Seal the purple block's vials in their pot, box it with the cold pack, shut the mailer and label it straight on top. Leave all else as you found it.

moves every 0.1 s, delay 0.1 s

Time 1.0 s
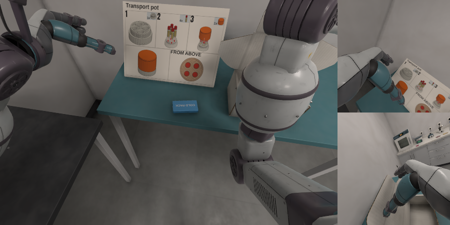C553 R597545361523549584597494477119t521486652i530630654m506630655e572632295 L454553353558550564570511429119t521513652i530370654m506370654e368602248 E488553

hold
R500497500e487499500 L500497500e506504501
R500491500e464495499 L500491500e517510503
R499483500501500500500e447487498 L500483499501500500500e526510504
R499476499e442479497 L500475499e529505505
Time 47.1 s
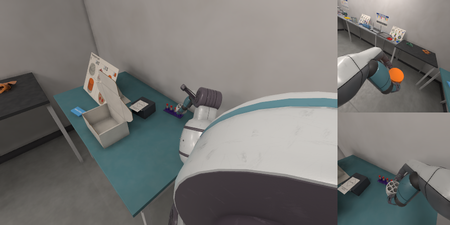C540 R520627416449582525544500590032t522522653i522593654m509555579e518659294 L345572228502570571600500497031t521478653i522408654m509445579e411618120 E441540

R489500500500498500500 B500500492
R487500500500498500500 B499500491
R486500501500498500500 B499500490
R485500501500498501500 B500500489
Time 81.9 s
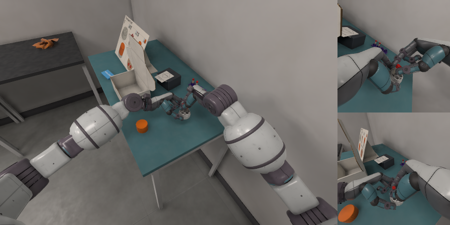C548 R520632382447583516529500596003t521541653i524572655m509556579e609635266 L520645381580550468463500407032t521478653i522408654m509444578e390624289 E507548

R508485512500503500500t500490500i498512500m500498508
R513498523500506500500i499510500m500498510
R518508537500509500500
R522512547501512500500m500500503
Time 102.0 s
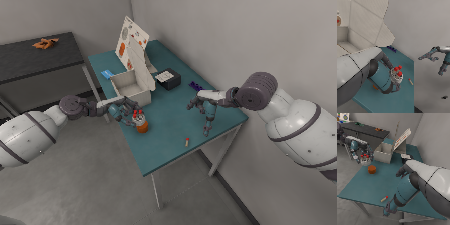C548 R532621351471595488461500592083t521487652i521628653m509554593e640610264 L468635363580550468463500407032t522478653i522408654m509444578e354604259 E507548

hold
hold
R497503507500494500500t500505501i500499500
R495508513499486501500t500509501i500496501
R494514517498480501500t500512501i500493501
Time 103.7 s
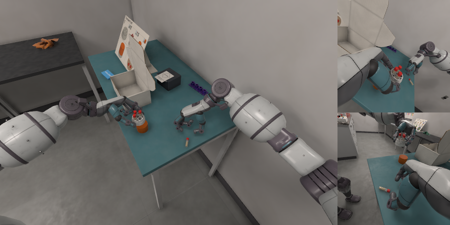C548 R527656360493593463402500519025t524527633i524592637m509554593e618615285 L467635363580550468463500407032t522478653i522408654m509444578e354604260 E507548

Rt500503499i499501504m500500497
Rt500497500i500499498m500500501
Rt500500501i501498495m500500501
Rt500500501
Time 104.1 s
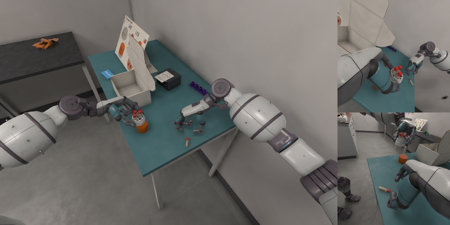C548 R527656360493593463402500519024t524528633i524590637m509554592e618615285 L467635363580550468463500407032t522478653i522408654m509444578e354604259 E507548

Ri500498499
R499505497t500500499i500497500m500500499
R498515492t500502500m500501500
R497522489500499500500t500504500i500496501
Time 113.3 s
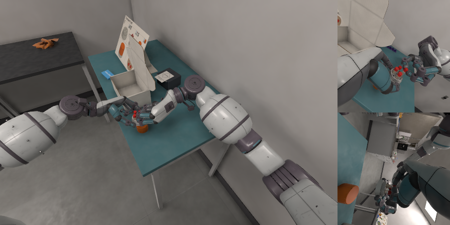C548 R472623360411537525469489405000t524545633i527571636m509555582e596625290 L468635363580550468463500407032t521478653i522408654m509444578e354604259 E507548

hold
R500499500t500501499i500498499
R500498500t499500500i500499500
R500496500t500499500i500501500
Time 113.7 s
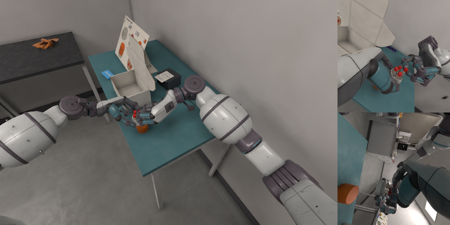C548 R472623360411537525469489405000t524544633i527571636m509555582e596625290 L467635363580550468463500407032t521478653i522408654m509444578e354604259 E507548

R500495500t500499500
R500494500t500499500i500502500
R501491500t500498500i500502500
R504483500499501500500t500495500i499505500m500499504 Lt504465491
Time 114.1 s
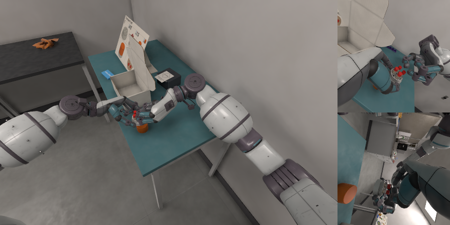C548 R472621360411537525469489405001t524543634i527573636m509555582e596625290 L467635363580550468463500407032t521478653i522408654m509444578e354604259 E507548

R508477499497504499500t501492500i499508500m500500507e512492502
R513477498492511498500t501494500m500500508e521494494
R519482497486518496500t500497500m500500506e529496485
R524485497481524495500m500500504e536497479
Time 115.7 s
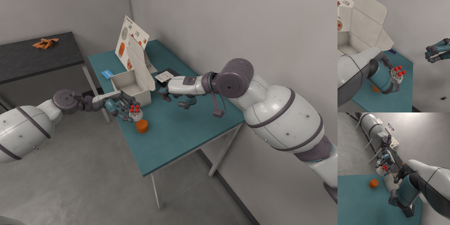C548 R510607360484594529411473537011t524536633i526581636m509554593e628611279 L465625364580550468463500407032t521478653i522408654m509444578e352600260 E507548

R526512504478529493500 L492465503
R522510503482523494500 L495480502
R516507502487517495500 L498491501
R509505501492510496500
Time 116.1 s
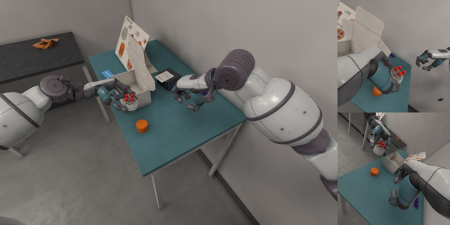C548 R521611360497600505430494571011t524536633i526581636m509554593e627609283 L463613365580550468463500407032t521478653i522408654m509444578e348593262 E507548

hold
hold
hold
B500501500
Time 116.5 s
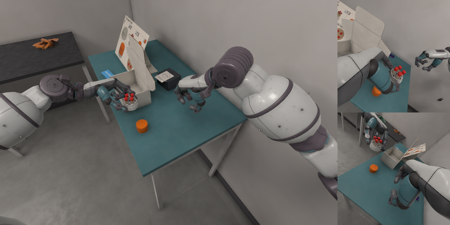C548 R522612360500600500434500575011t524536633i526581636m509554593e626608285 L463613365580550468463500407032t521478653i522408654m509444578e348593262 E507548

B499504498
B498509496
B497513494
B496518493
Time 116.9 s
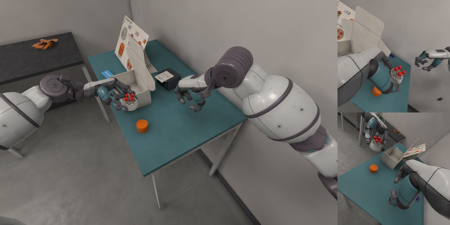C548 R522612360500600500434500575011t524536633i526581636m509554593e626608285 L462613365580550468463500407032t521478653i522408654m509444578e348593261 E507548

B496522491
B495526489
L499500501 B494528488
B493531487
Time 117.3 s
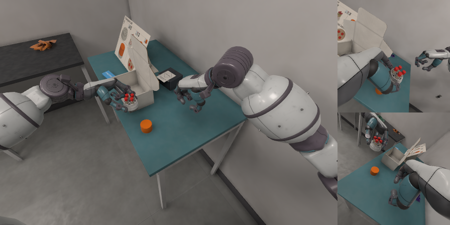C548 R522612360500600500434500575011t524536633i526581636m509554593e626608285 L463613365580550468463500407032t521478653i522408654m509444578e348593262 E507548

B493534485
B493537484
B493539484
B492540484
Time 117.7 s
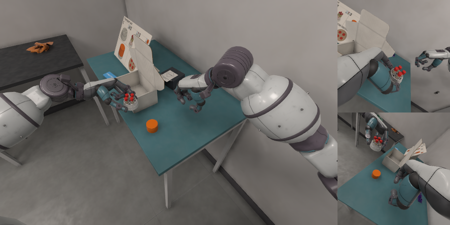C548 R522612360500600500434500575011t524536633i526581636m509554593e627608286 L463612365580550468463500407032t521478653i522408654m509444578e350593261 E507548

B492541483
B492541482
B492541482
L500500500 B492540483
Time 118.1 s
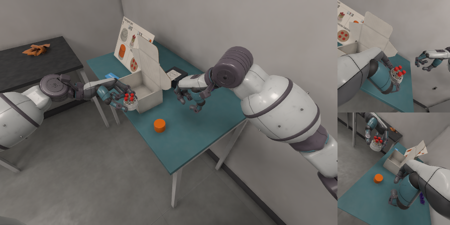C548 R522612360500600500434500575011t524536633i526581636m509554593e628608286 L463612365580550468463500407032t521478653i522408654m509444578e350593261 E507548

Lt505465491i505534491 B492539484
B493537484
B493535485
B494532486
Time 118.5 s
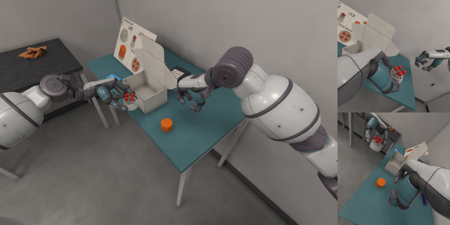C548 R522612360500600500434500575011t524536633i526581636m509554593e628608286 L463613365580550468463500407032t523478653i522408655m509444578e350593261 E507548

B494529488
B495526489
B495523491
B496518492
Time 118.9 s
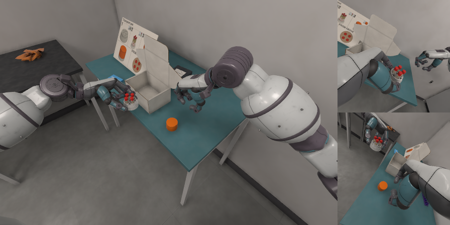C548 R522612360500600500434500575011t524536633i526581636m509554593e627608285 L463613365580550468463500407032t523478653i522408655m509444578e349593261 E507548

B497514494
B498509496
B499505498
hold
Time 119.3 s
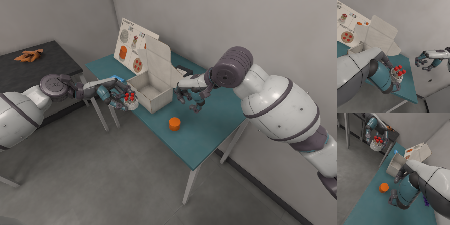C548 R522612360500600500434500575011t524536633i526581636m509554593e626608285 L463613365580550468463500407032t523478653i522408655m509444578e349593262 E507548

Lt502466491 B500502499
B500504498
B501507497
B501509496
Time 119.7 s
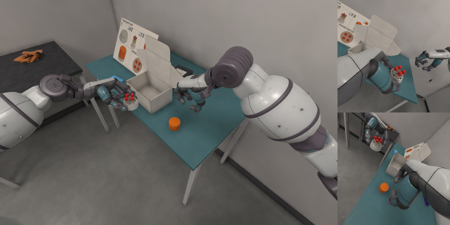C548 R522612360500600500434500575011t524536633i526581636m509554593e626608285 L462612365580550468463500407032t523478653i522407655m509444578e348593262 E507548

B501511494
B501512493
B501514492
B501516492
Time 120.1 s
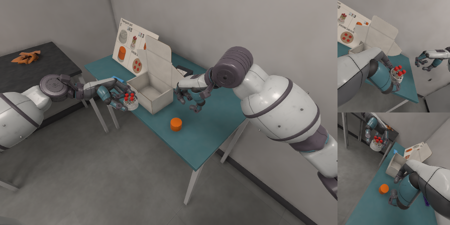C548 R522612360500600500434500575011t524536633i526581636m509554593e626608285 L463613365580550468463500407032t522478653i522407655m509444578e349593261 E507548

B501518490
B501520489
B502522488
B502524488
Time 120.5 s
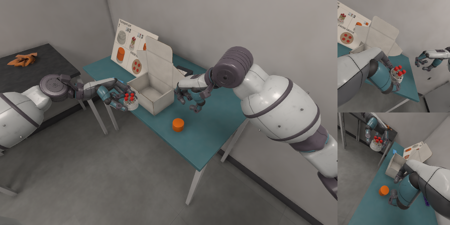C548 R522612360500600500434500575011t524536633i526581636m509554593e626608285 L463613365580550468463500407032t522478653i522407655m509444578e348593262 E507548

B502526487
B502528486
B503529484
B503530483
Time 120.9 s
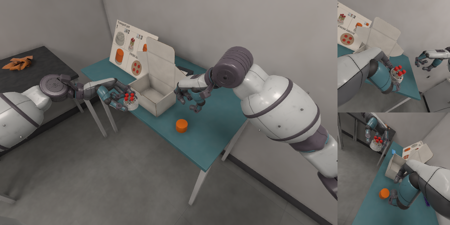C548 R522612360500600500434500575011t524536633i526581636m509554593e626608285 L463612365580550468463500407032t522478653i522407655m509444578e348593262 E507548

B503532483
B503533483
B503534482
Lt501466491i506535490 B503536481
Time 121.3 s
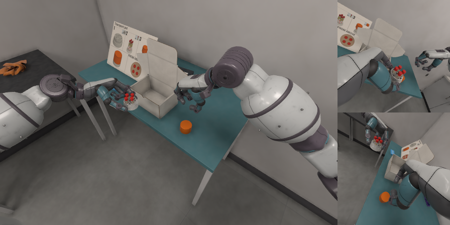C548 R522612360500600500434500575011t524536633i526581636m509554593e627608285 L463613365580550468463500407032t522478653i522407655m509444578e349593260 E507548

B503537480
B503538479
B503539479
B504540479
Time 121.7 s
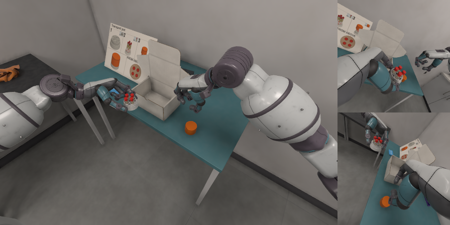C548 R522612360500600500434500575011t524536633i526581636m509554593e626608285 L463613365580550468463500407032t520478653i523407655m509444578e348593262 E507548

B504541479
B504542478
B504543477
Lt505466491 B504543477
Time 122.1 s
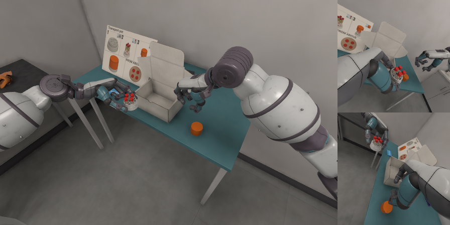C548 R522612360500600500434500575011t524536633i526581636m509554593e627608285 L463613365580550468463500407032t520478653i523407655m509444578e350593260 E507548

B504543477
B504543477
B504543477
B504544477
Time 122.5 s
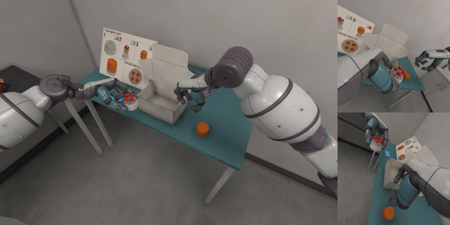C548 R522612360500600500434500575011t524536633i526581636m509554593e627608286 L463612365580550468463500407032t521478653i523407655m509444578e350593260 E507548

B504544477
B504544476
B504543477
B504543477
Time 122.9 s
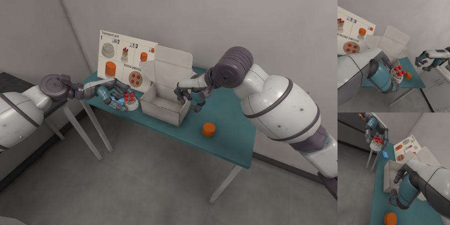C548 R522612360500600500434500575011t524536633i526581636m509554593e628608286 L463613365580550468463500407032t521478653i523407655m509444578e350593260 E507548

B504543477
B504543477
B503542478
B503541479
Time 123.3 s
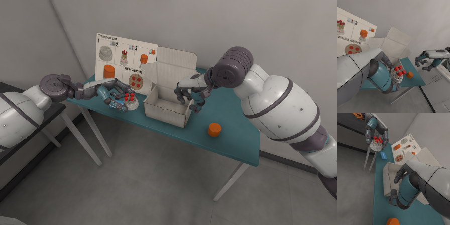C548 R522612360500600500434500575011t524536633i526581636m509554593e626608285 L463613365580550468463500407032t521478653i523407655m509444578e348593262 E507548

B503540479
B504539479
Lt505466491i504535490 B504538479
B504538480
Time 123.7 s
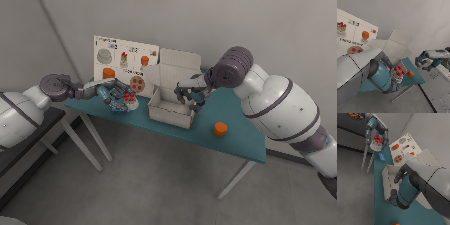C548 R522612360500600500434500575011t524536633i526581636m509554593e627608286 L463612365580550468463500407032t521478653i523407655m509444578e350593260 E507548

B503537480
B503535481
B503533482
B503532483
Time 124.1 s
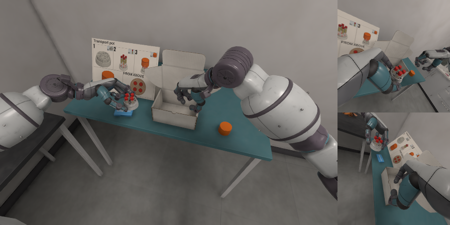C548 R522612360500600500434500575011t524536633i526581636m509554593e628608285 L463613365580550468463500407032t523478653i522407655m509444578e350593260 E507548

B502531484
B502530484
B502528485
B502526486
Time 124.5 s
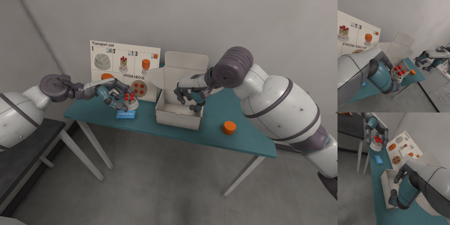C548 R522612360500600500434500575011t524536633i526581636m509554593e627608285 L463613365580550468463500407032t523478653i522407655m509444578e349593260 E507548

B502524487
B502523488
Lt502466491 B502521489
B502519490
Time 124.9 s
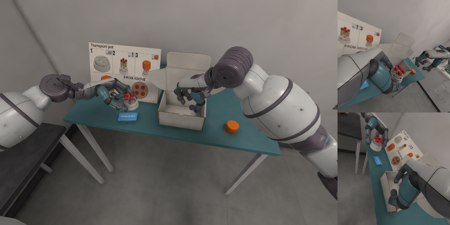C548 R522612360500600500434500575011t524536633i526581636m509554593e627608285 L463613365580550468463500407032t523478653i522407655m509444578e349593261 E507548

B501517491
B501515492
B501513493
B501511494
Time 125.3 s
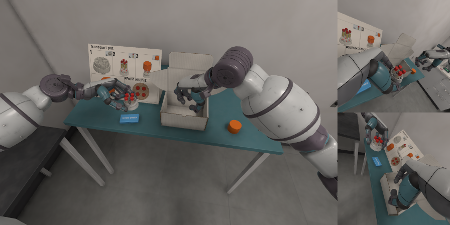C548 R522612360500600500434500575011t524536633i526581636m509554593e626608285 L463613365580550468463500407032t523478653i522407655m509444578e348593262 E507548

B501509495
B501507496
B500505498
hold
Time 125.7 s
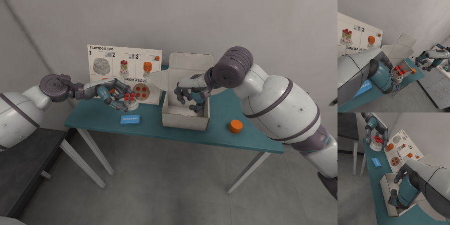C548 R522612360500600500434500575011t524536633i526581636m509554593e626608285 L463613365580550468463500407032t523478653i522407655m509444578e349593261 E507548

Lt501466491
hold
hold
hold
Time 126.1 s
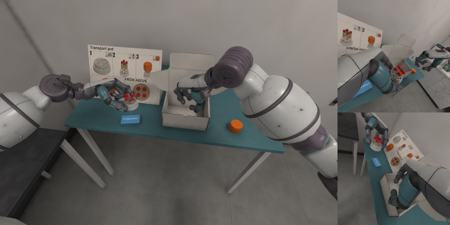C548 R522612360500600500434500575011t524536633i526581636m509554593e626608285 L463612365580550468463500407032t522478653i522407655m509444578e348593262 E507548

hold
hold
hold
hold
E493500
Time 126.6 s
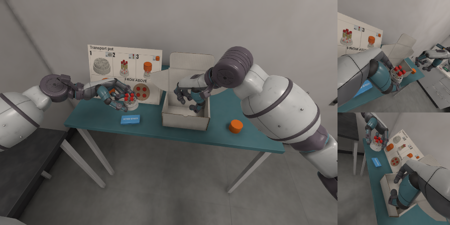C548 R522612360500600500434500575011t524536633i526581636m509554593e626608285 L463613365580550468463500407032t522478653i522407655m509444578e348593262 E507548

E470500
E437501
E405501
E385502
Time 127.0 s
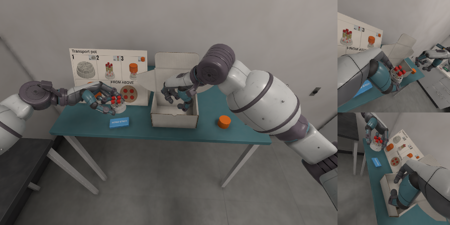C549 R497612361500600500421500561011t524536633i526581636m509554593e613608307 L438612355585550484481500402032t522478653i522407655m509444578e345593232 E497549

E385502
E406501
E440501
hold
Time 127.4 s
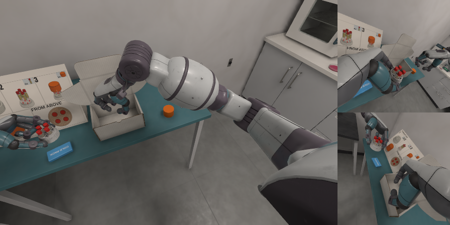C549 R444612347500600500403500524011t524536633i526581636m509554593e573608345 L393612317584550520523500403032t522478653i522407655m509444578e358593167 E473549

hold
hold
hold
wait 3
Rt501496505i499506507m499500506
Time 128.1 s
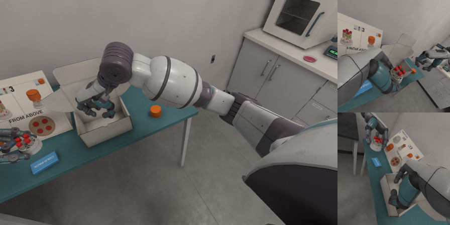C549 R440612345500600500402500520011t524536633i526581636m509554593e568608348 L390612313583550523527500404032t522478653i522407655m509444578e361593161 E470549

Rt500483516i500522517m498505527
Rt501468520i501539518m498533552
Rt499461512i506535509m501562552
Rt499470503i507523500m502568530
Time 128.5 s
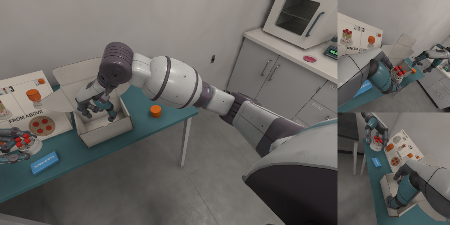C549 R440612345500600500402500520061t525511653i526615656m507571637e568608348 L390612313583550523527500404032t522478653i522407655m509444578e361593161 E470549

Rt497484499i506510498m502539508
Rt498492498m501519500
hold
hold
